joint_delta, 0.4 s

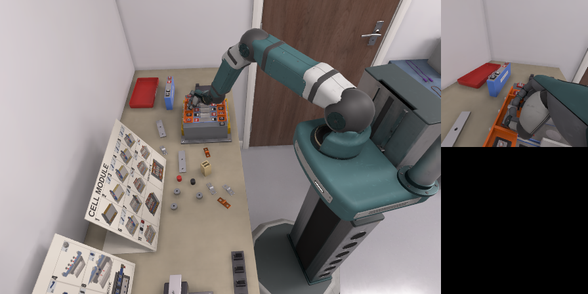R joints 65 76 76 -24 54, 399 -631 93, 62 -16 -77, -26 -97 0, 0, tips 18 34 106, 19 55 108, 7 43 70. Torso joints 845. Base. Camera 495 425 936, -16 -65 -74, -97 25 -1

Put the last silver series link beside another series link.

R500473522505500500t501504498i501495497m500500495 B500500500
